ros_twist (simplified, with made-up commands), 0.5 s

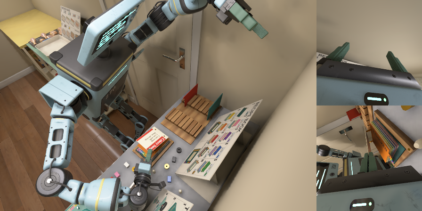R 460 -248 91, -30 93 -22, -7 -25 -96, 1. L 734 3 587, 77 -54 -34, -32 -78 54, 110. Base. Camera 711 -472 811, -36 53 -77, 89 44 -12

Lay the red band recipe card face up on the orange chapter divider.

right_twist: {linear: {x: 0.000, y: 0.000, z: -0.018}, angular: {x: -0.04, y: 0.01, z: 0.00}}
right_gripper: {position: 0.000}
left_twist: {linear: {x: 0.000, y: 0.000, z: 0.000}, angular: {x: 0.00, y: 0.00, z: 0.00}}
left_gripper: {position: 0.110}
cmd_vel: {linear: {x: 0.000, y: 0.000}, angular: {z: 0.000}}
